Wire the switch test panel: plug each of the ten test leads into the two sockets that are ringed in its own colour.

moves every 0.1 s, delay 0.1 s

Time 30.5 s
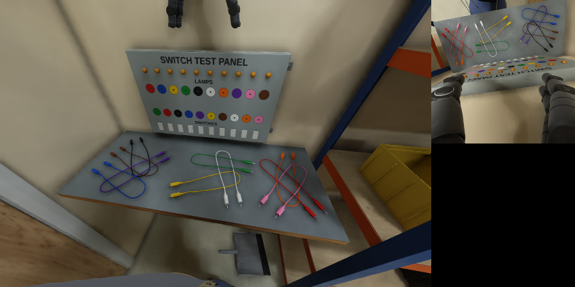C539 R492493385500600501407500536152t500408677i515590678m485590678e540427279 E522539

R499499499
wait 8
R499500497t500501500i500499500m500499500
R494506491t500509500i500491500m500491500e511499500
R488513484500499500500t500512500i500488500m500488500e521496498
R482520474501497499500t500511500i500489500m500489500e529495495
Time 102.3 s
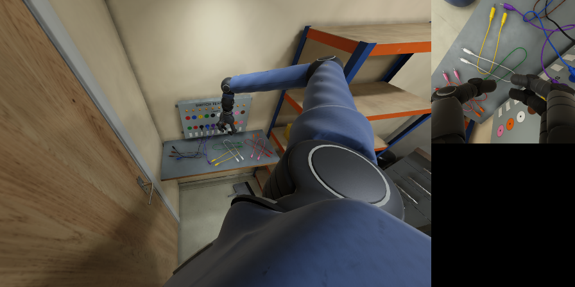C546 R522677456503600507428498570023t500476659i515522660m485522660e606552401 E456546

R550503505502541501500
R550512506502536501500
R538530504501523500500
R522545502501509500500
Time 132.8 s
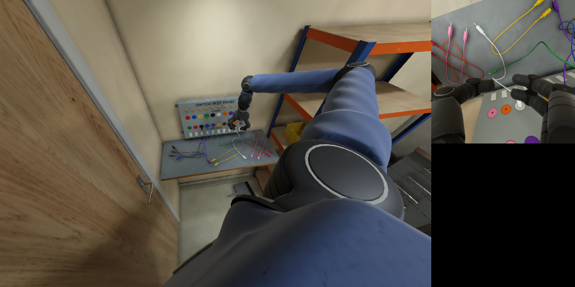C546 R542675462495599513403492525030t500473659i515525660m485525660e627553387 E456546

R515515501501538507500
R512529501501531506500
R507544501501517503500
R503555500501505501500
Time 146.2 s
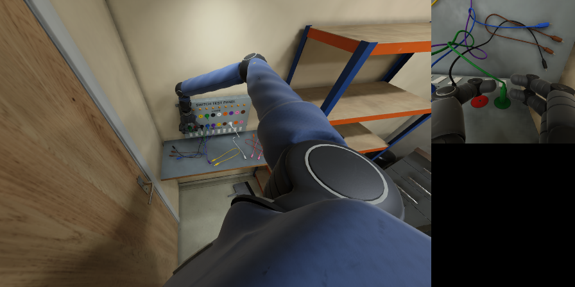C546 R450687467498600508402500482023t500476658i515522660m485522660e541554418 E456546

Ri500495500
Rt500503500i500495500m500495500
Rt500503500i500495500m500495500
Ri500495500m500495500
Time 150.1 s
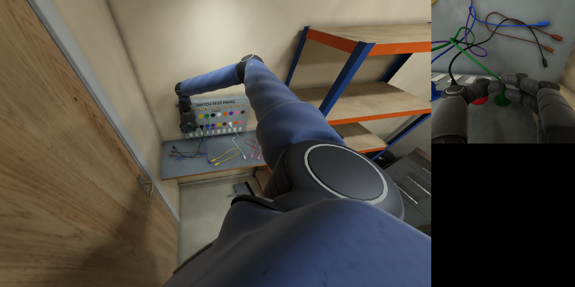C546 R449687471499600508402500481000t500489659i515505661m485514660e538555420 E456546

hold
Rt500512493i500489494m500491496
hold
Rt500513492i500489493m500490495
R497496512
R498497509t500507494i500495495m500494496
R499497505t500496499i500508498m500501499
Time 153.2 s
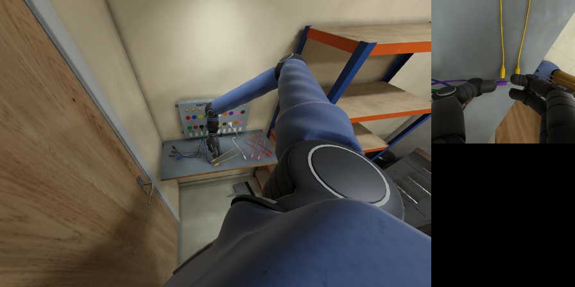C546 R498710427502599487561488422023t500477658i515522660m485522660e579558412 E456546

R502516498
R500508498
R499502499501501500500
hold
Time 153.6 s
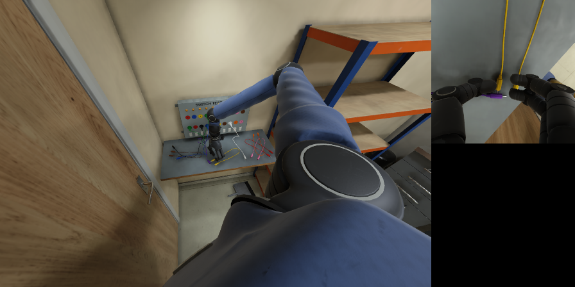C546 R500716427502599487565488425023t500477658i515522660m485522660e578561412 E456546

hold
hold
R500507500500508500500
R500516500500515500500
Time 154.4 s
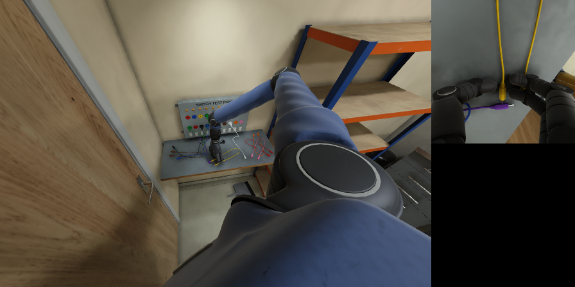C546 R500724427500599487552489416019t500478658i515520660m485521660e577565412 E456546

Rt500503501i500495500m500495500
Rt500502501i500495500m500495500
Rt500502501i500495500m500495500
Rt500503501i500495500m500495500
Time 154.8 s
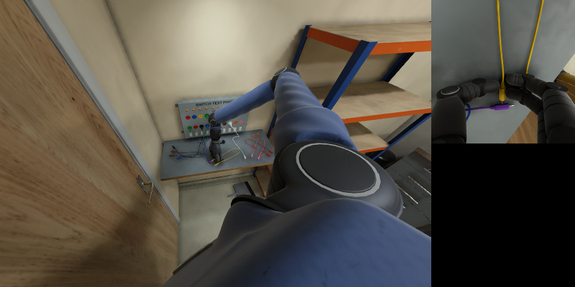C546 R500724428500599487552489416009t500483658i515514660m485515660e577565412 E456546

Rt500503501i500495500m500499500
Rt500498501i500495500
Rt500502499i500497498m500496498
Rm500495498
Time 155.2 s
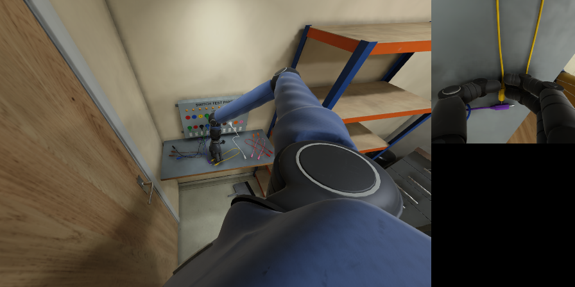C546 R500724428500599487552489416005t500484658i515509661m485514661e577565412 E456546

hold
Rt500503499
hold
Rt500504499i500498499m500495498
hold
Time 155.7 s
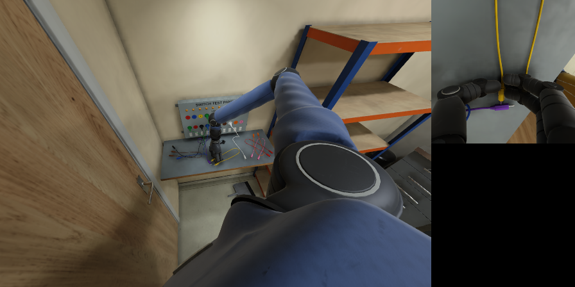C546 R500725427500599487552489416004t500484658i515509659m485513660e577565412 E456546

hold
R500492498t500505498i500497499m500494498
R500483498
R500469499500502500500t500506497i500496498m500493497
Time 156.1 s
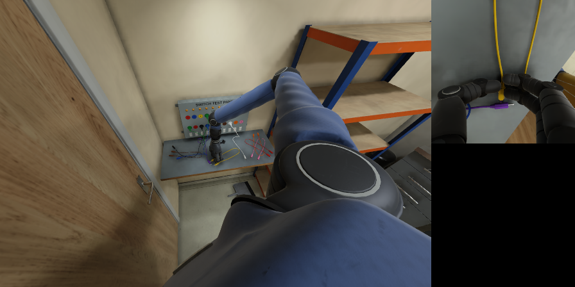C546 R500723427500599487552489416003t500485658i515508659m485512660e578565412 E456546

R501458499500507499500t500507496i500496498m500492497e514483497
R501449498500521499500t500508496i500495498e524481493
R500445499501535499500m500492496e532483489
R501448499501541499500t500509495i500495498m500491496e532488488
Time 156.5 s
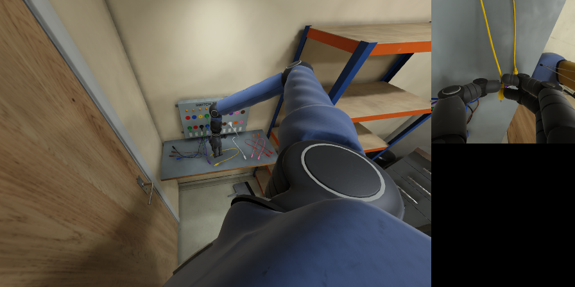C546 R500702427497599489524490404001t500485659i515506659m485511660e591557408 E456546

R501452500500543499500t500510494i500495497e529492488
R502458506500544499500i500494497m500490495e523493490
R504462514500545499500t500511494e520493491
R508472523500544499500t500512493i500494496m500489494e514496494
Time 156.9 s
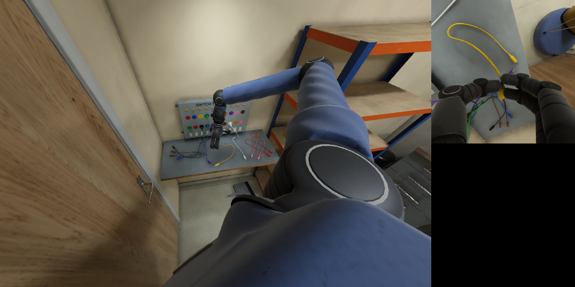C546 R500685430492599493467491406001t500485659i515505659m485511660e600554404 E456546

R511481531500545498500i500494496e508498496
R513490538500545498500t500513492i500493496m500488494
R514496543500544498500
R514502546500538499500
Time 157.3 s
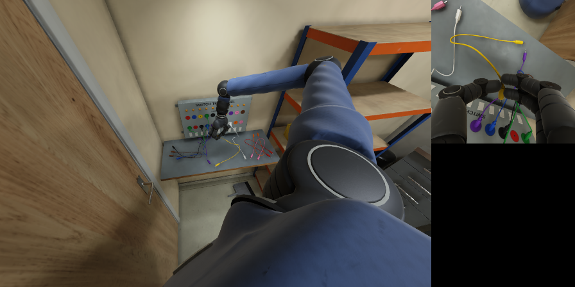C546 R506678445491600499415492448000t500485659i515505659m485511660e605552402 E456546

R512506547501530499500t500514491i500492495m500487493
R507510541501517499500
R502513533e478504511
R499512523t500515490i500491495m500485493e480501509
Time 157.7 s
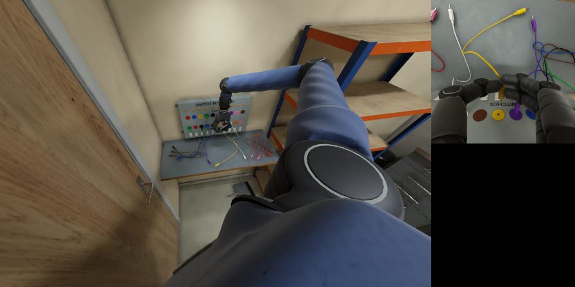C546 R510682465492600502402492483000t500486659i515504659m485512660e600554404 E456546

R498509515e484505508
R499505507t500516489i500491494m500484492e490506505
R500502501m500485492e495504502
Rt500513492i500494496m500487494
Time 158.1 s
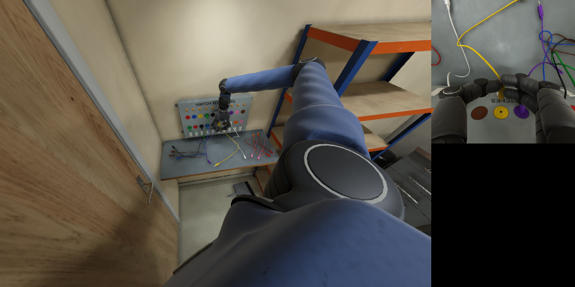C546 R510686471492600502402493482000t500486659i515504659m485511661e594554406 E456546

R500499499t500511493i500495497m500489495
hold
hold
hold
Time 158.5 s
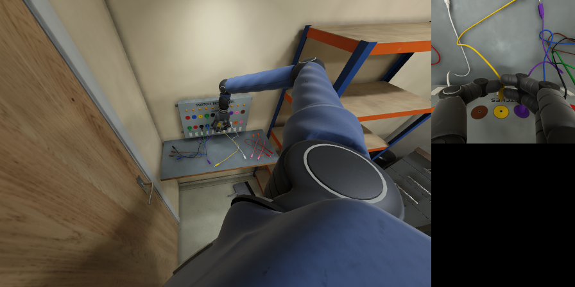C546 R509687471492600503402493482000t500485660i515504659m485511661e594555407 E456546

R499497501504501501500
R498496505507501501500
R497496508506501501500
R496497509504501501500
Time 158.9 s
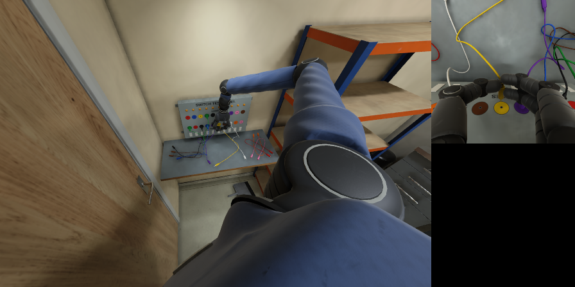C546 R508686474491599509402493483000t500485660i515504659m485511661e596555406 E456546

R498499507
R498500504
R498500502501500500500
R499500502
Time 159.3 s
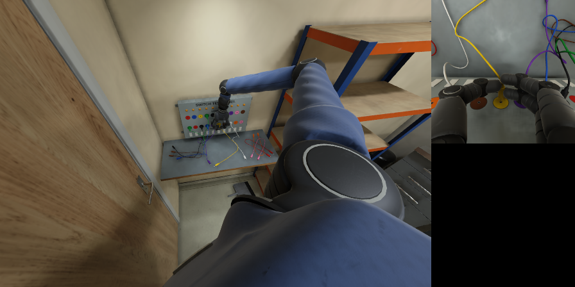C546 R508687477491599511402493483000t500485660i515504659m485511661e595555406 E456546

R500499503t500513492i500494496m500488494
R500498504t500515491i500492495m500486493
Rt500513492i500494496m500488494
R500498500t500515491i500493495m500486493
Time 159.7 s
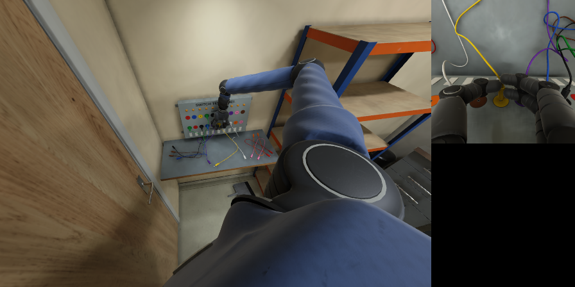C546 R508687479491599512402493483000t500486660i515504659m485511661e594555407 E456546

Rt500517489i500491494m500484492
Rt500518488i500490493m500483491
Rt500520486i500488492m500481490
R500498500t500522484i500487491m500479489
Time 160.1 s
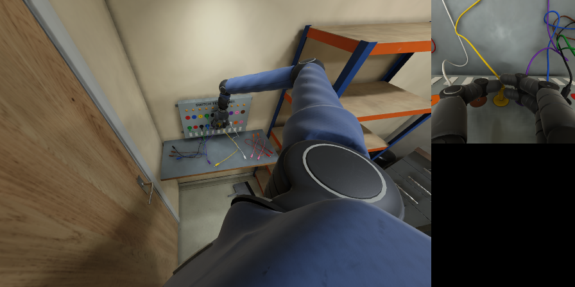C546 R508687479491599512402493483000t500486660i515503659m485511661e594555407 E456546

R499498501t500520486i500489492m500481490
R499498503t500519487i500490493m500482491
R499498505t500520485i500489492m500481489
R498498506t500522484i500487491m500479488
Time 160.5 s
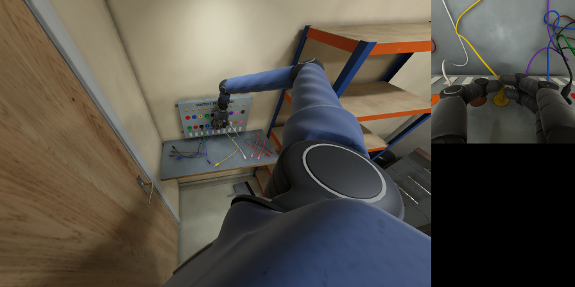C546 R507687479491599512402493483000t500486660i515503659m485511661e593555407 E456546

R498498508
R498497509
R498497508
R498497509
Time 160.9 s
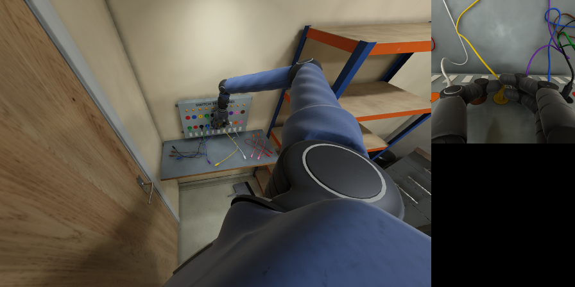C546 R507687481491599511402493483000t500486660i515502659m485511661e592556408 E456546

R498498511
R497497512
R497496511
R497495511
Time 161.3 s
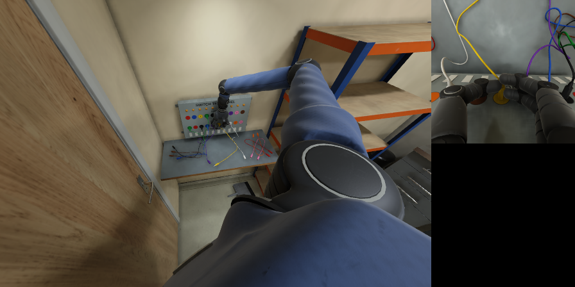C546 R507687482491599512402493483000t500486660i515502659m485512661e591556409 E456546

hold
hold
R498496507t500520485i500489492m500481490
R499497504t500510492i500500496m500491494
R500497502t500496498i500514500m500504498
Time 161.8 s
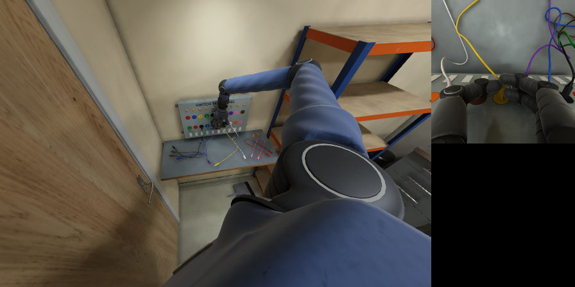C546 R507687482491599512402493483000t500486660i515502659m485512661e592556409 E456546

R500497500t500491499i500519501m500510499
R499497498t500489500i500519502m500511500
R500497494t500496500i500506502m500504501
R502489488t500496500i500505501m500505501
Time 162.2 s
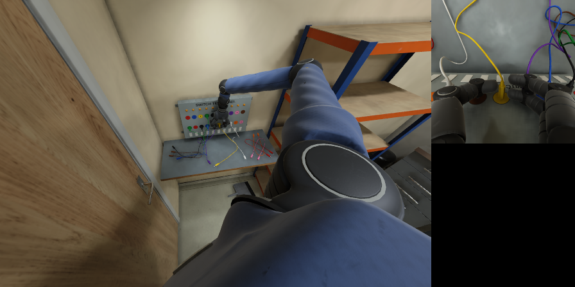C546 R507687480491599512402493483020t500477659i515521660m485520660e593556407 E456546

R507481482i500502500
R520478476m500503500e526491488
R534480472
R547486474
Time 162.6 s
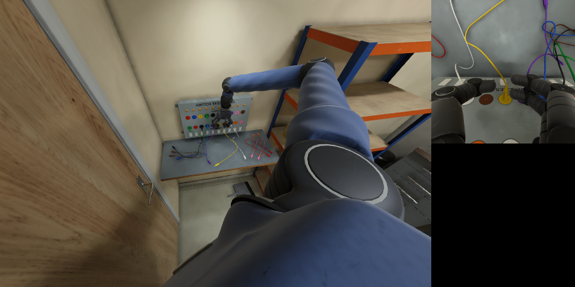C546 R514681473491599512402493483025t500475659i515523660m485523660e601554403 E456546

R556495478499501500500
R560498481499506500500
R558499481499513501500
R557498481499526501500
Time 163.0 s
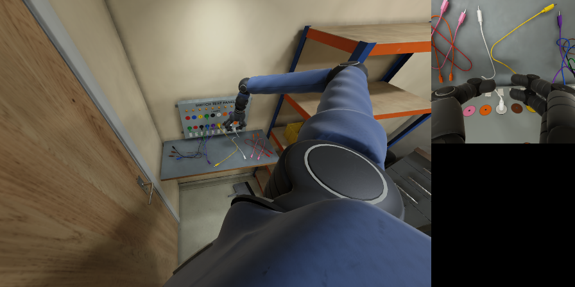C546 R538679464491599512401492490025t500475659i515523660m485523660e622553391 E456546

R557498481498538500500
R553498482498544500500e526502474
R548500484499546501500e522504477
R545503485499547501500e518504480
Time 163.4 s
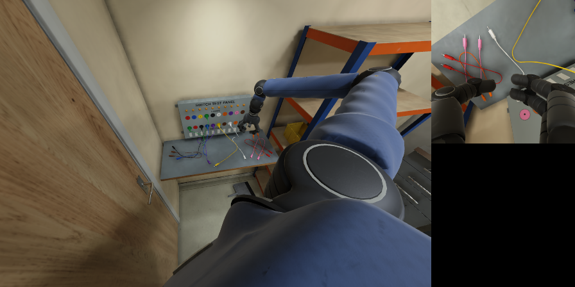C546 R562678457497599514412491546026t500475659i515523660m485523660e637552377 E456546

R542507484499546501500e515502483
R539514484499547501500e511502487
R536520484500547501500
R534527483500547501500
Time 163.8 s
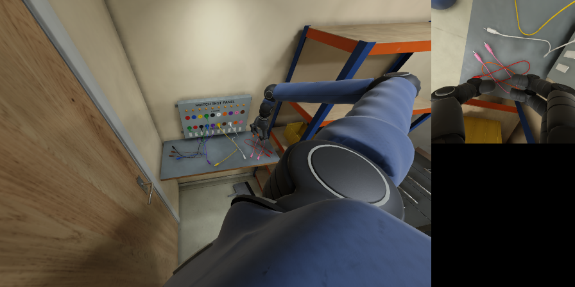C546 R582685450505599512472490596026t500475659i515523660m485523660e646554368 E456546

R533533482500546501500
R532537483501544501500
R531540483501541501500e497503503
R526540485501530500500e495504506
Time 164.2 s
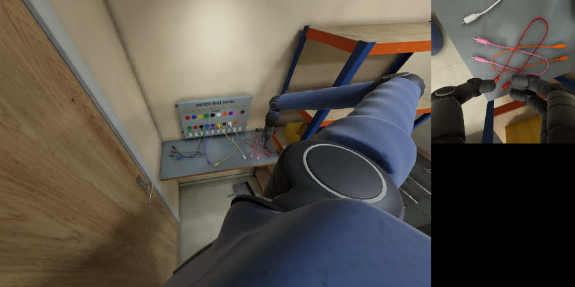C546 R595700444510599508531490595026t500475659i515523660m485523660e647554367 E456546

R519536489501518500500
R511529493501508500500
R503521496
R500511498500500500500
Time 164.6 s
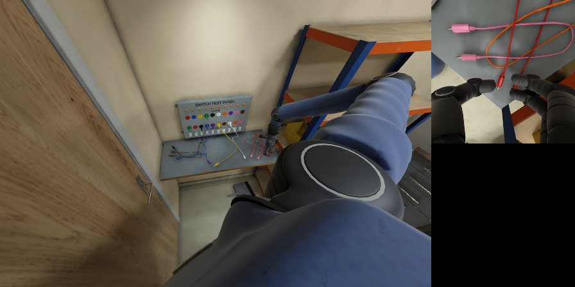C546 R602715440511599506553489584026t500475659i515523660m485523660e644555370 E456546

R500503498
hold
hold
hold
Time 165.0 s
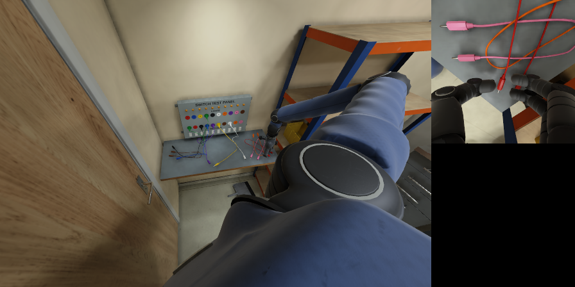C546 R603717440511599506553489584026t500475659i515523660m485523660e642555372 E456546

hold
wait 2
R499498499
hold
hold
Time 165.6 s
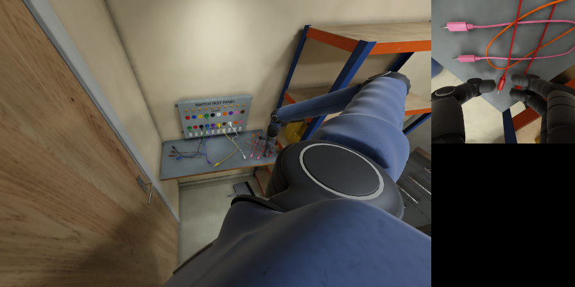C546 R602717440511599506553489584026t500475659i515523660m485523660e642555372 E456546

hold
R499507499
R499516500
R499517501
R500513500t500506500i500496500m500496500
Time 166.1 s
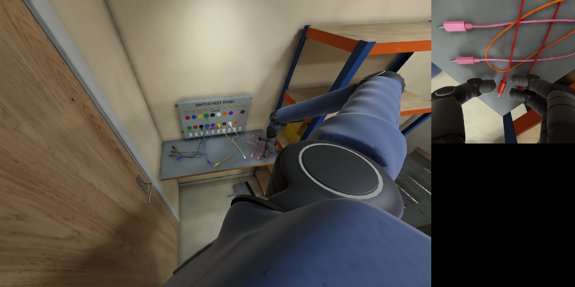C546 R602722441511599506553489584026t500475659i515523660m485523660e638556377 E456546

R500507498i500495500m500495500
R500502498i500495500m500495500
Rt500502501i500495500m500495500
Rt500501501i500495500m500495500
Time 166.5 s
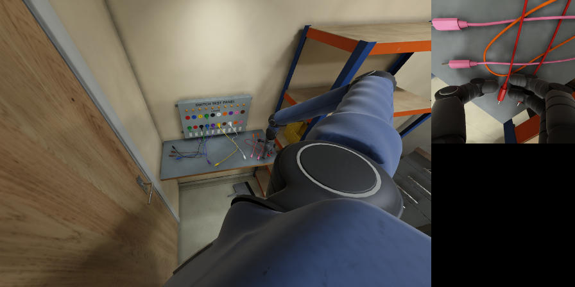C546 R602725441511599506553489584015t500481657i515519660m485519660e637556378 E456546

Rt500501501i500495500m500495500
Rt500502501i500495500m500495500
Rt500503501i500495500m500496500
Rt500503501i500495500m500496501
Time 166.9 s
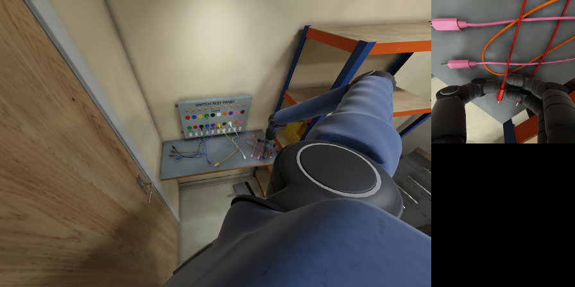C546 R602725441512599506553488584009t500483658i515514660m485515660e637556378 E456546

Rt500498501i500494500m500501501
hold
Ri500494500m500501500
Ri500494500
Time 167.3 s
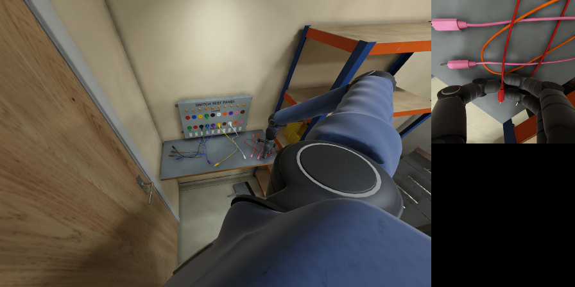C546 R602725441512599507553488584005t500483658i515508660m485514660e637556378 E456546

Rt500500501i500498500
Rt500503499i500498498m500498499
Rt500504499m500497499
hold
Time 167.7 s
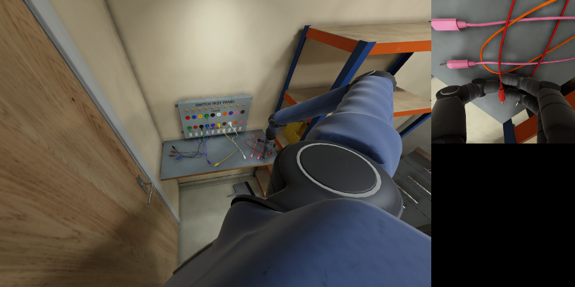C546 R602725441512599507553488584003t500484658i515506660m485513659e637556378 E456546

hold
R501493499
R500484499
R497470499i500498499e511493491
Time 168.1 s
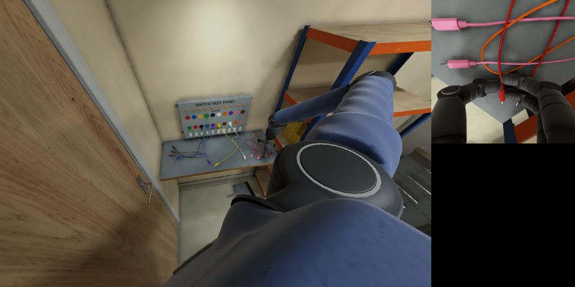C546 R602724441512599506553488584002t500485658i515506660m485513659e638556377 E456546

R495458498500498501500t500503499i500497499m500497499
R492449499500488500500t500504499
R489443501500476500500t500504498i500496498m500496498
R489445501499466500500t500505498
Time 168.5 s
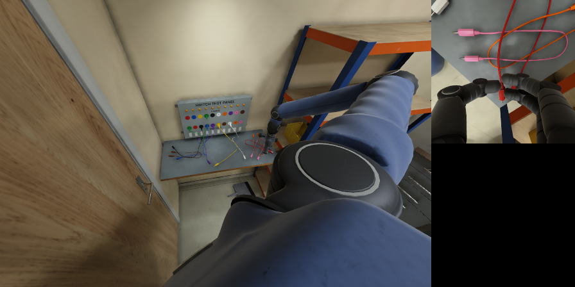C546 R600708441510599508546489588002t500485658i515506660m485513660e645553368 E456546

R489451501498458500500t500506497i500495498m500495498
R487457501498455500500e510496487
R483463501498455500500t500506497m500494498e506499492
R477471501498455500500t500507496i500494497m500493497e499499500
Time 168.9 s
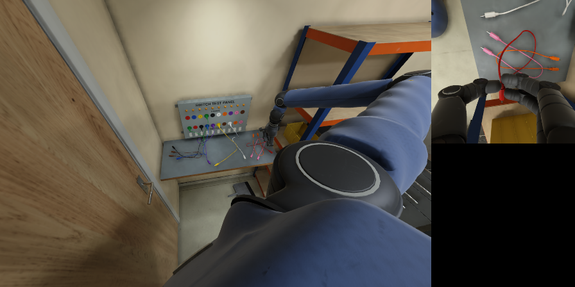C546 R595687442505599510490490599001t500485658i515505660m485513660e653550360 E456546

R471479501499455499500t500508496e494499508
R468488502499456499500m500492497e490502515
R466495502499455499500t500509495i500494496
R467499501499456499500i500493496
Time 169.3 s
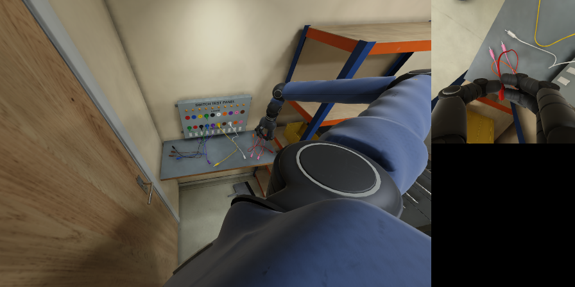C546 R583677443499600510429493570000t500486659i515504660m485512660e651549361 E456546

R468501501499455499500t500510495m500491496
R468502501500456500500
R467502500500456500500t500511493i500492495m500490495
R468502500501456499500
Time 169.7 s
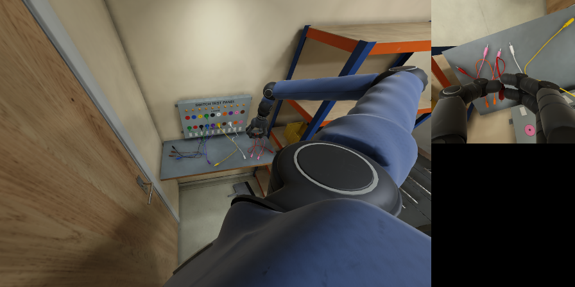C546 R568679444495600506401495510000t500486659i515504660m485512660e645550369 E456546

R467503501501456499500t500512493i500491495m500489495
R466506500501455499500
R467509499501456499500t500513492i500490494m500488494
R468515498501456500500
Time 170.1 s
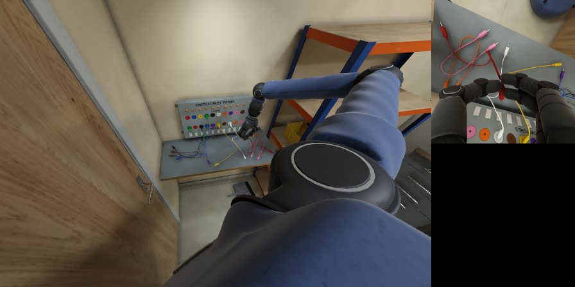C546 R553681445494600503416497446000t500486659i515504660m485512660e636552378 E456546

R467520496501455500500t500514491i500489493m500488494
R468527494502456500500e473510524
R470534493502457500500t500515490m500487493
R469540492502464500500
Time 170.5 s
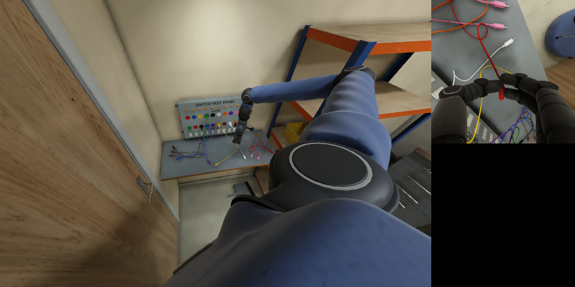C546 R539691443494600500468498405000t500486659i515503660m485512660e626556388 E456546

R468545489501474500500t500516490i500488493m500486493
R470542491501486501500
R474537492t500517489i500488492
R480530493t500518488i500487491m500485492
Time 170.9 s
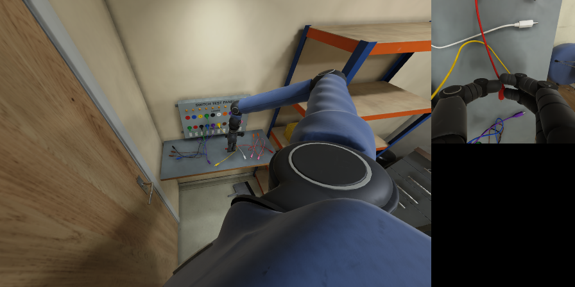C546 R526710440494600499509499400000t500486659i515503660m485512660e611563397 E456546

R485524493e479511510
R490518496
R493513497501500500500t500519486i500486490m500484491
R497507497t500519487
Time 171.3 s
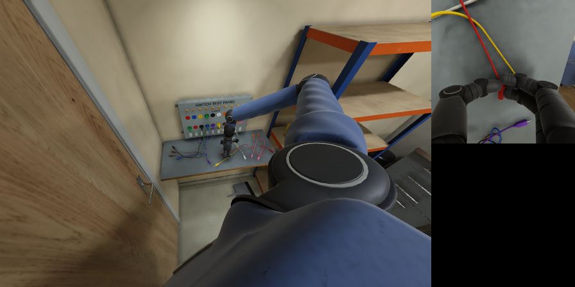C546 R519722438494600499509500400000t500486660i515502660m485511660e602568401 E456546

R498502498t500516489i500489492m500487493
Rt500513492i500492494m500490496
Rt500515490i500491493m500488495
Rt500517489i500489492m500487494
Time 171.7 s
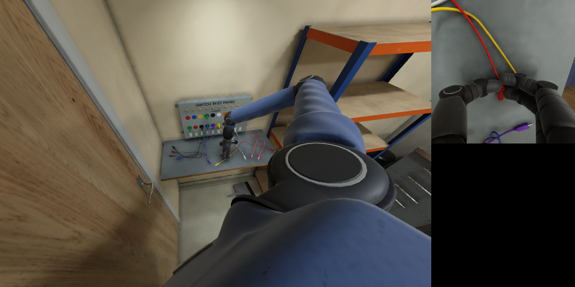C546 R518725438494600499509500400000t500486660i515502660m485511659e601570402 E456546

Rt500518488i500487491m500485493
Rt500520486i500486490m500484492
Rt500522485i500484489m500482491
hold
